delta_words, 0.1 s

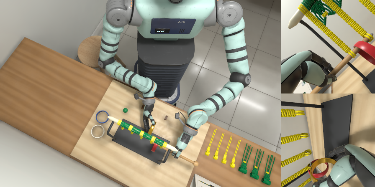R 48 970 135, 29 -28 -92, -25 90 -35, 65, tips 13 0 104, 17 78 106, 4 79 105. L 156 957 19, -25 83 -50, 37 56 75, 7, tips 13 -31 104, 18 -50 106, 4 -51 105. Base. Camera 1895, 0 95 30, 100 0 0

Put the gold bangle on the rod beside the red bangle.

R left 8 up 1 near 15 close 15t501511501i500493501m499495500 L right 0 close 7t501485494i498509497m500505498 B500500500
